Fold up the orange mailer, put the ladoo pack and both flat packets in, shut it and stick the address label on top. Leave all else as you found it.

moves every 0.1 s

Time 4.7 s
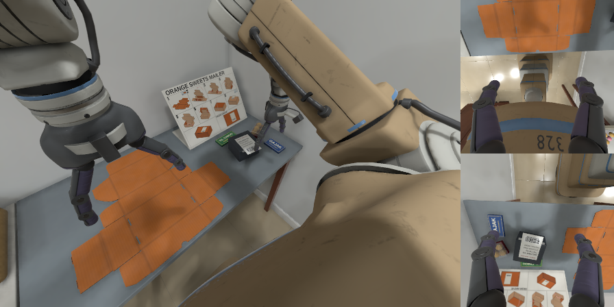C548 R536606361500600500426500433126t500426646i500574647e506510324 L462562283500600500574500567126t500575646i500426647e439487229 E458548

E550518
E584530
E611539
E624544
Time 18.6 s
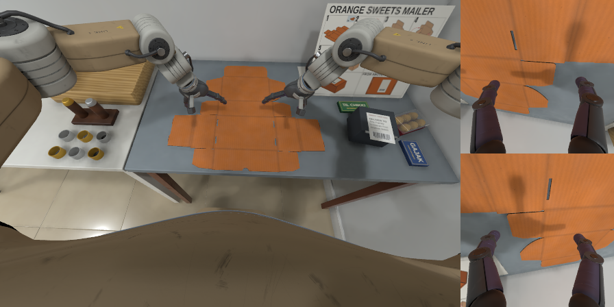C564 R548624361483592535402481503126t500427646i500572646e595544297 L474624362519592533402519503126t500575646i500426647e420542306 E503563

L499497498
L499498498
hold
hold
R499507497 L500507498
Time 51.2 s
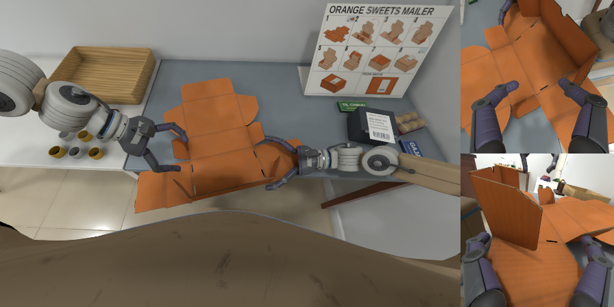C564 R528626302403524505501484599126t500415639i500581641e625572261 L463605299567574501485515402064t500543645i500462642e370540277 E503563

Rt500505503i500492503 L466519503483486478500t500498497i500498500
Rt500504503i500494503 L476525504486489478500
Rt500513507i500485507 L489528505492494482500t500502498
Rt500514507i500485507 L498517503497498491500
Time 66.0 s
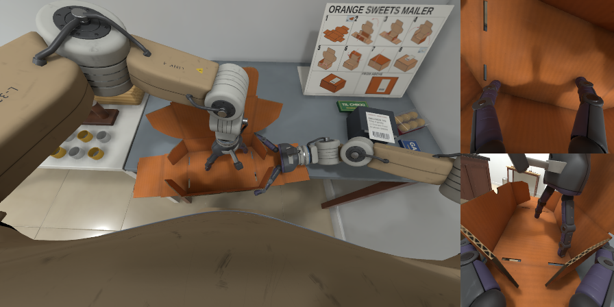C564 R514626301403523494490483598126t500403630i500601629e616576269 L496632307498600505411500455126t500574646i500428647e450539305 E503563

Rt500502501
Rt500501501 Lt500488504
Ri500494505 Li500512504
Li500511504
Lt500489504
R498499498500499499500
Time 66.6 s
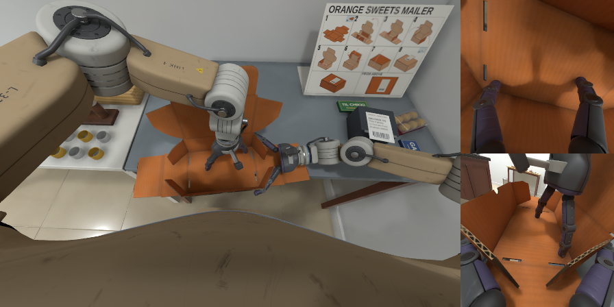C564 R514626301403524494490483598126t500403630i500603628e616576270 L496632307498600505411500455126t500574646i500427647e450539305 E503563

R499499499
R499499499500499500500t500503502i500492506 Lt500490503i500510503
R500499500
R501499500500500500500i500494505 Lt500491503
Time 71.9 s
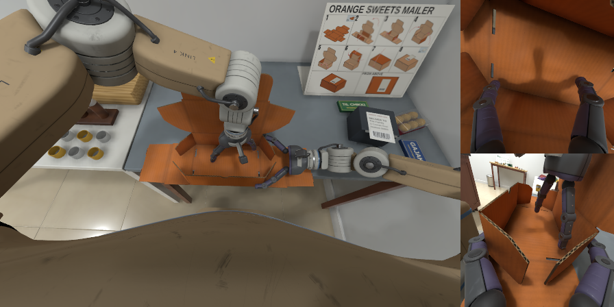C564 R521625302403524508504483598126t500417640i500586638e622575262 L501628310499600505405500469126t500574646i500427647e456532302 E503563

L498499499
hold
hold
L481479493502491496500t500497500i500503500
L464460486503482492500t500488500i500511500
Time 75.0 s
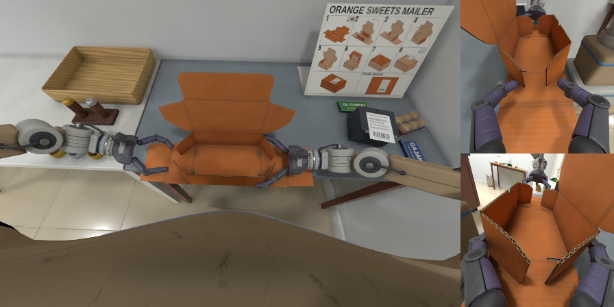C564 R521626303403524508504483598126t500418640i500588637e622575262 L448623304590543498498500400066t500541642i500459643e366552266 E503563

hold
hold
L514501500500500499500
L528504501499500498500
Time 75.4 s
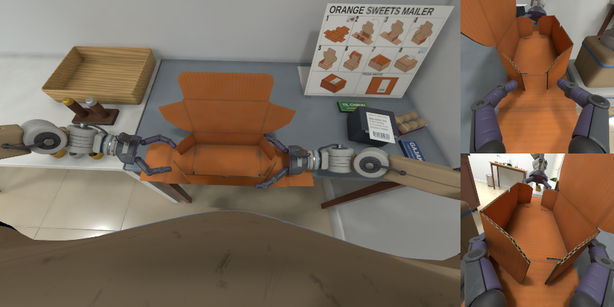C564 R521626303403524508504483598126t500418640i500588637e623575262 L452624305591541498498500400066t500542642i500459643e366553267 E503563

L532503500499500498500
L529500499
L524498498
L520498498
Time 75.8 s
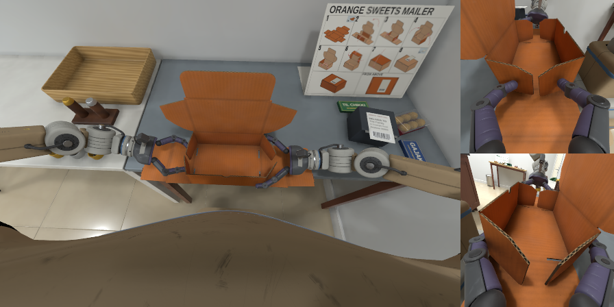C564 R521626303403524509505483598126t500418640i500588637e623575262 L462625305591540498498499400066t500542642i500459642e370557271 E503563

L515498498
L510498498
L506498498
L502498499
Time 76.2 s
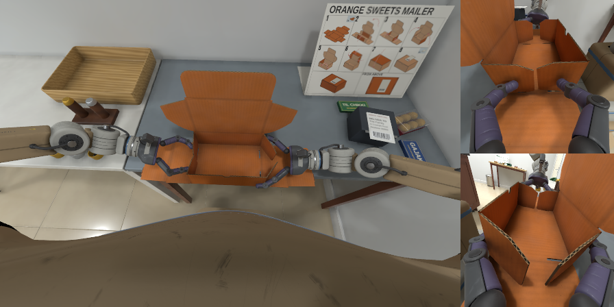C564 R522626303403524509505483598126t500418640i500589637e623575262 L465625305591541498498499400064t500541642i500460642e371558272 E503563

L492498499i500498501
L481498499t500502501
L469498500500500499500t500501500
L463497498502501498500e490489489
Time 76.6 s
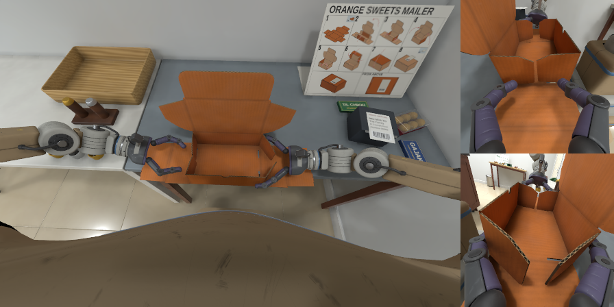C564 R521626302403524509505483598126t500418640i500589637e622575262 L456624305592539498498500400067t500542642i500458643e369557269 E503563

L456496486513503495500t500499500i500501500e485487478
L454494473525505493500
L459494462534507495500
L467497456538509498500
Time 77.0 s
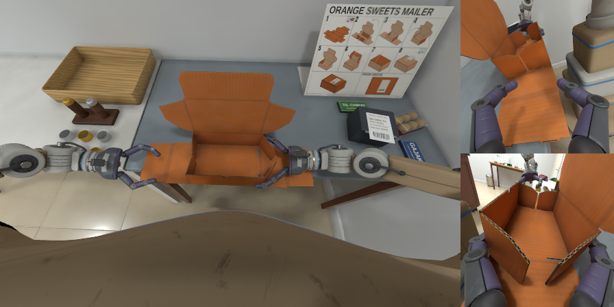C564 R521626303403524509505483598126t500418640i500589637e622575262 L438623293594533505491538408066t500541642i500459643e362551256 E503563

L477502458539510502500
L483507462539510505500
L487516466540510506500
L489526471539510507500
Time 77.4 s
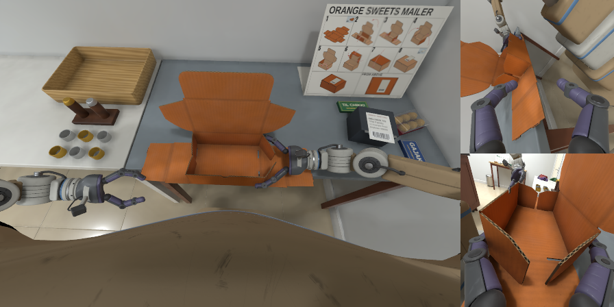C564 R521626303403524509505483598126t500418640i500589637e622575262 L431628277593536511475581446066t500541642i500459643e358546246 E503563

L489534483534509506500
L485541494529509505500
L482553506525509504500
L482557513520508504500
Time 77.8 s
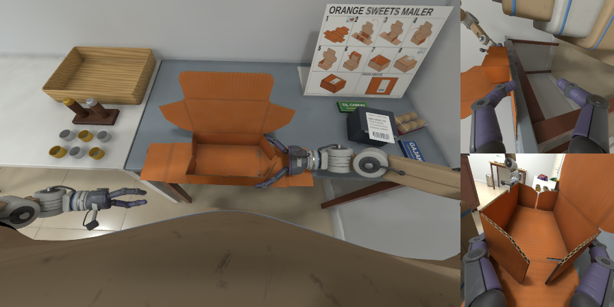C564 R521626303403524509505483598126t500418640i500589637e622575262 L425645276592537514466592483066t500541642i500459643e362559251 E503563

L490537509512505503500
L497513503
hold
L501499500500499500500
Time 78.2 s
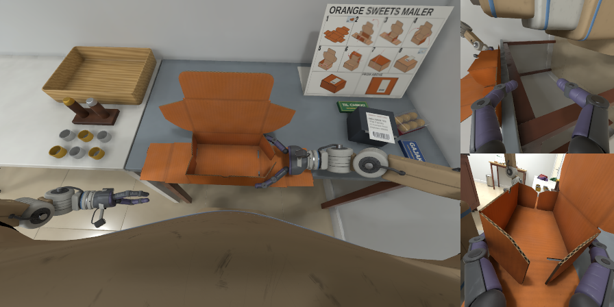C564 R521626303403524509505483598126t500418640i500589637e622575262 L422655278592537514463593494065t500541642i500459643e367569252 E503563

hold
hold
L503498521500500499500
L505498541500500498500
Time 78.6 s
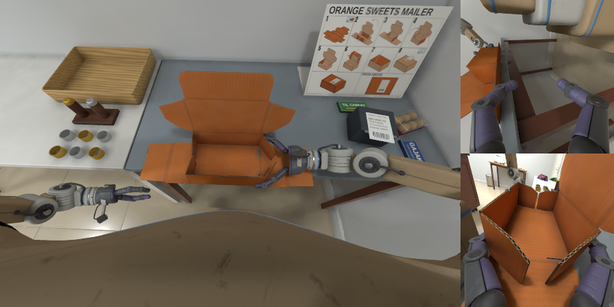C564 R521626303403524509505483598126t500418640i500589637e622575262 L423655285592536514465593495065t500541642i500459643e368570253 E503563

L504496538
L502494523501500499500
L502485510
Rt500509504i500486507 L501475502e489479505
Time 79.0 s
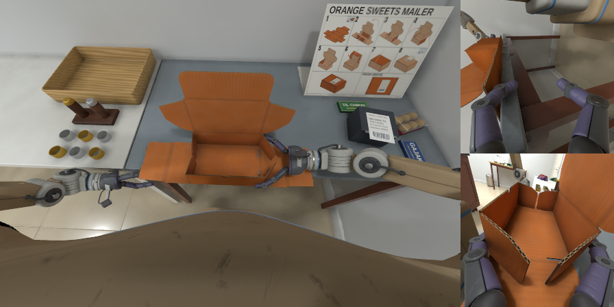C564 R521626303403524509505483598126t500418640i500589637e622575262 L424651293593534514466594495065t500541642i500459643e370571257 E503563

L502464499500500498500
L503458499500500496500
L509457499501501496500
L515459499501503496500i500499499
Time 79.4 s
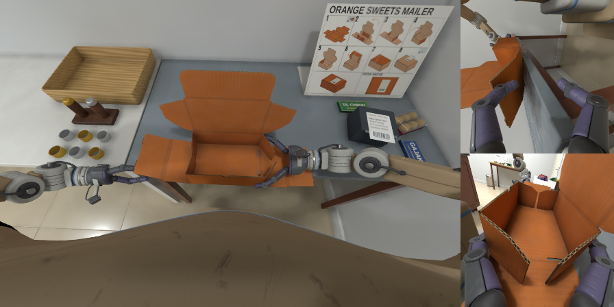C564 R521626303403524509505483598126t500418640i500589637e623575262 L426634293594530514470595496064t500541642i500460643e363557257 E503563

L520462500500504497500
L523465501500504497500
L528468503500504498500
L531471504500505498500i500498500
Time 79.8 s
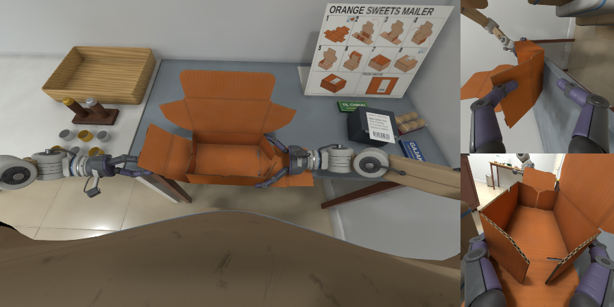C564 R521626303403524509505483598126t500418640i500589637e623575262 L437620294596527509473596497065t500541642i500460642e361549255 E503563

L534476506500505499500i500498500
L537480508500504501500
L538486510500504502500
L540490511500504503500i500498501
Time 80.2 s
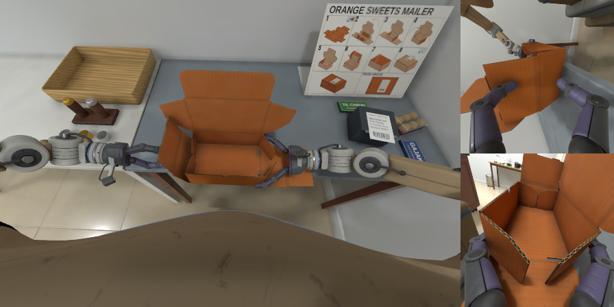C564 R521626303403524509505483598126t500418640i500589637e622575262 L452613298596528502472596499065t500541642i500459642e362548260 E503563

L541496513500504506500
L540501515500504509500
L532505515502502511500
L522507512504501513500
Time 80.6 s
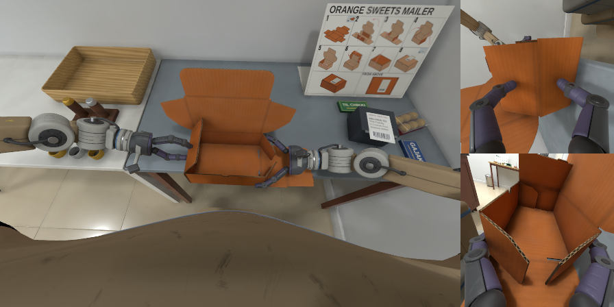C564 R521626303403524509505483598126t500418640i500589637e622575262 L466614304592540498460592502067t500541642i500457643e368549272 E503563

L512505506504500509500
Li500501500
Li500502500
L500499500
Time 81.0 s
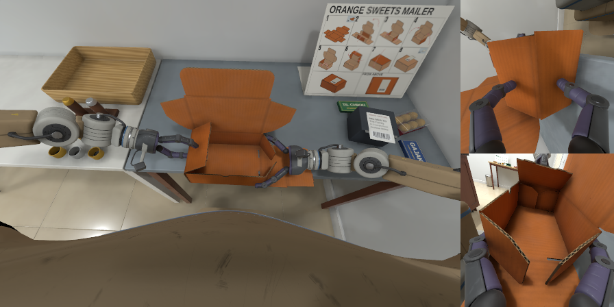C564 R521626303403524509505483598126t500418640i500589637e622575262 L468615306589545499455589504068t500541642i500457643e370549275 E503563

Ri500483508 L502501500500500505500t500498497i500507494
R498500498 L510507500501500523500t500495493
R497500498 L516514501502499540500i500508494
L512516501504499540500t500498498i500504500e548470551
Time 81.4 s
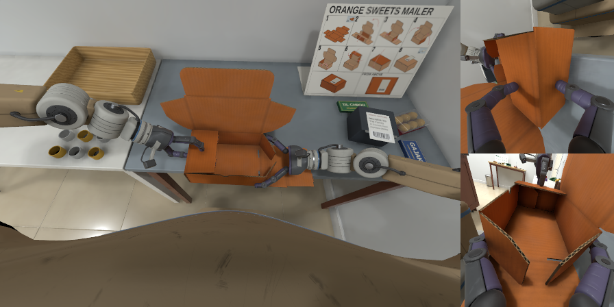C564 R521626303403524509505483598126t500418640i500589636e622575262 L472620306567574500426567505058t500537636i500462636e376544284 E503563

Ri500482508 L507517501505499533500t500498504i500507501e552477545
Rt500510504i500481508 L504518499506498526500i500507502e548487535
Rt500510505i500481509 L502516499506498520500t500497501i500508499e545491527
Rt500513506i500478510 L500513499506499515500t500496498
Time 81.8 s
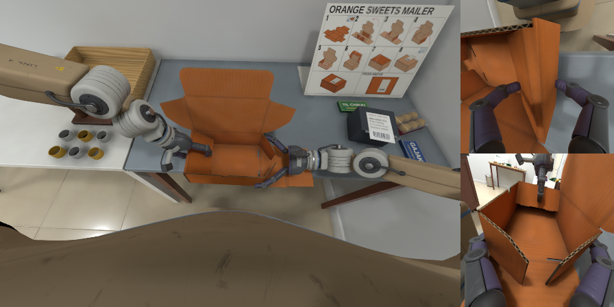C564 R521626303403524509505483598126t500418640i500589636e622575262 L472627307538592508408538508052t500536639i500467637e395536299 E503563

Rt500515506i500473511 L499511499505499512500t500496498i500503498
Ri500474511 L498508498505498510500t500497498i500503498
Rt500513505i500476510 L496507498505498509500i500503499
Rt500512505i500478510 L496507498505498508500t500497498i500504498
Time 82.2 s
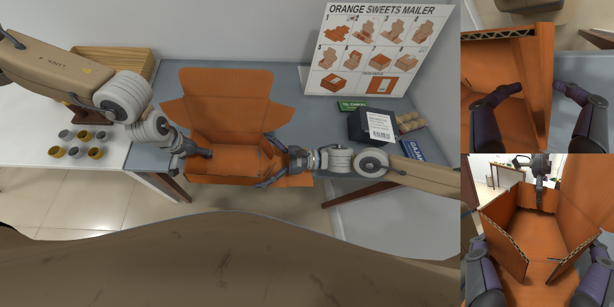C564 R520626303403524509505484599126t500418640i500589636e622575262 L471630307526595515404525508047t500533637i500469635e407535304 E503563

Rt500511505 L496506499505499508500i500506497
Rt500511504i500479509 L496503499505499507500t500497498i500507497
Rt500510504 L496501500505499506500t500497497i500507496
Ri500480509 L495500499505498506500t500494494i500511494
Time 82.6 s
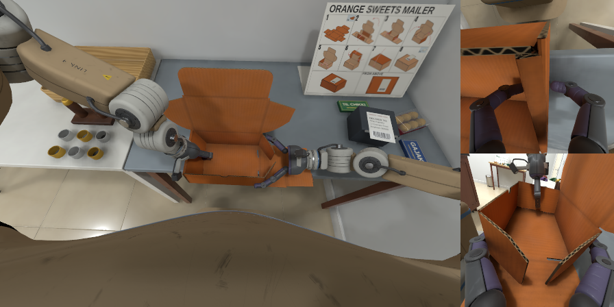C564 R520626303403524509505484599126t500418640i500589636e622575262 L470632307516596522401515508039t500529634i500473632e416534306 E503563

L495499499505498506500t500494493i500511494
Rt500512505i500477510 L497498499503499505500t500490494i500514494
L498499499i500511496
Li500509497
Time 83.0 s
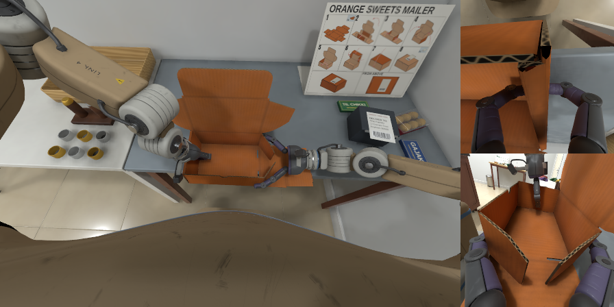C564 R520625302403524509505483599126t500418640i500588637e622575262 L469632307509596527401508507020t500521627i500484627e423533307 E503563

Lt500494499i500508498
Lt500493499i500508498
R499499499 L500499499t500491498i500509498
L500499499t500490497i500510497
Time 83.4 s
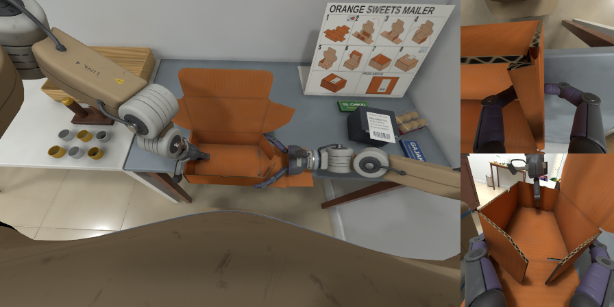C564 R520626302403524509505484599126t500418640i500588637e622575262 L468632307509596527400508507010t500517628i500490627e423533307 E503563

Lt500489496i500510496
Lt500488496i500510496
Lt500488495i500511495
Rt500510504i500480509 L501500499502499502500t500488494i500512494
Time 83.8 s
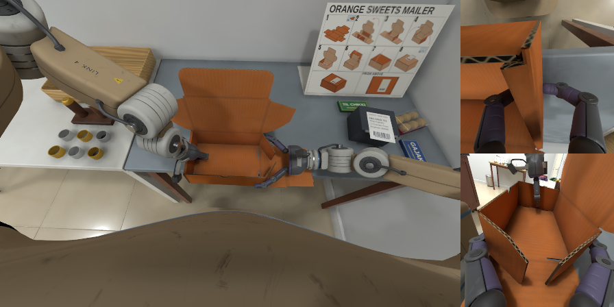C564 R521626303403524509505484599126t500417640i500588637e622575262 L468632307509596527400507506005t500514629i500493628e422533307 E503563

Rt500509504i500481509 L499503500506498506500
Ri500482509 L499506500507497507500t500490494i500510494
Rt500508504i500483508 L499509500505498504500t500491495i500509495
R498499499 L499512500t500492497i500509497
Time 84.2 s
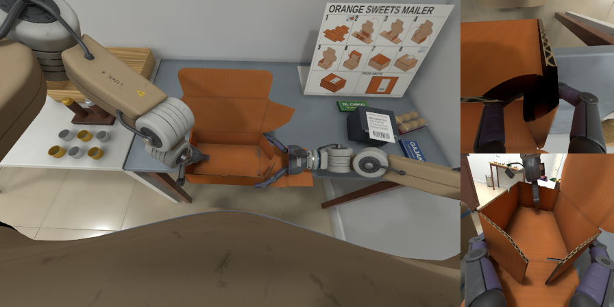C564 R520626303403524509505484599126t500417640i500589637e621575262 L467633308501594535400499504005t500513627i500492627e432534308 E503563

Ri500483508 L499512499t500493498i500509497
Ri500484508 L499511499i500508497
Rt500508504 L500511499i500509496
L500511499
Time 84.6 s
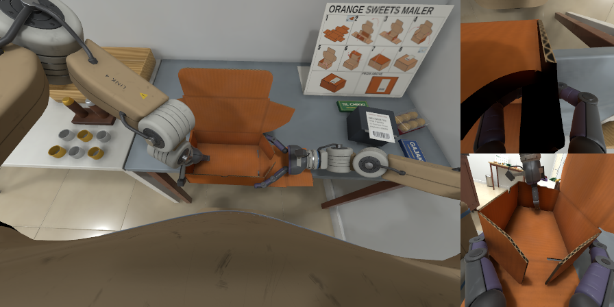C564 R520626303403524509505483598126t500417640i500589637e621575262 L467635308500594534400499504005t500513627i500492628e432536308 E503563

Li500508496
L499511499
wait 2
Rt500510504i500480509 L499509499t500497499i500505498
Rt500520507i500465512 Lt500499500i500501500
Rt500522507i500462512 L499510500t500501500i500499500
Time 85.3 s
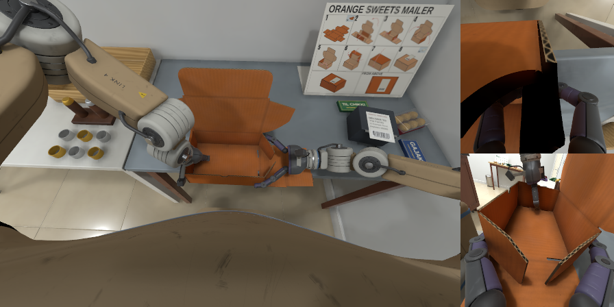C564 R520626303403524509505484599126t500418640i500588637e621575262 L467635308501594533400499504005t500514627i500492628e431536308 E503563

Rt500522507i500461512 L499512500t500501500
L499513500i500499500
Rt500522508 L499514500
hold
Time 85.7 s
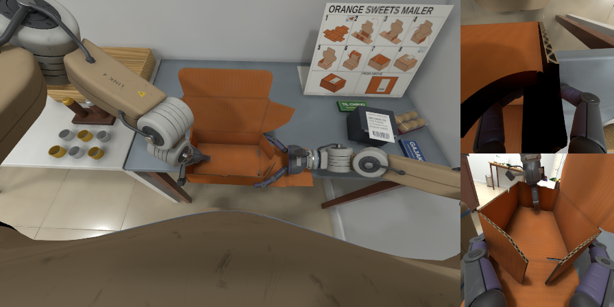C563 R520626303403524509505484599126t500418640i500587637e621575263 L467635308501595532400500504008t500515628i500490628e430536308 E503563

hold
hold
L498503500t500500502i500502502
L498495500
